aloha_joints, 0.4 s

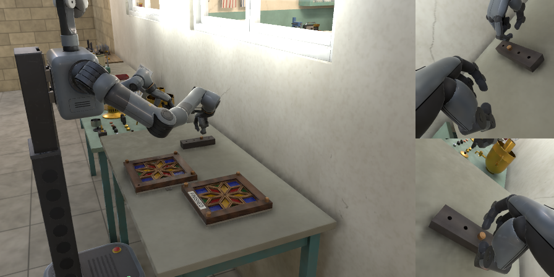R joints 42 32 -41 86 77 -67 -41, 592 -36 898, -1 5 -100, 14 99 4, 10, tips 17 28 108, 26 65 109, 6 44 74, -13 40 67. L joints 5 39 -27 134 22 -80 28, 478 154 956, 0 1 -100, -94 34 0, 10, tips 18 -28 108, 26 -65 109, 6 -43 74, -13 -40 66. Torso joints 711. Base. Camera -137 -1606 1547, 41 84 -37, 90 -44 -2
[0.083, 0.689, -0.470, 2.337, 0.392, -1.390, 0.482, 0.11, 0.018, -0.028, 0.108, 0.026, -0.065, 0.109, 0.006, -0.043, 0.074, -0.013, -0.040, 0.066, 0.740, 0.560, -0.723, 1.497, 1.349, -1.166, -0.724, 0.11, 0.017, 0.028, 0.108, 0.026, 0.065, 0.109, 0.006, 0.044, 0.074, -0.013, 0.040, 0.067, 0.711, 0.000, 0.000, 0.000]

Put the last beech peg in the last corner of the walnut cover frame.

[0.082, 0.689, -0.470, 2.337, 0.393, -1.389, 0.482, 0.11, 0.018, -0.027, 0.108, 0.025, -0.065, 0.109, 0.006, -0.043, 0.074, -0.013, -0.040, 0.066, 0.799, 0.446, -0.758, 1.316, 1.345, -1.116, -0.811, 0.11, 0.017, 0.028, 0.108, 0.026, 0.065, 0.109, 0.006, 0.044, 0.074, -0.013, 0.040, 0.066, 0.711, 0.000, 0.000, 0.000]
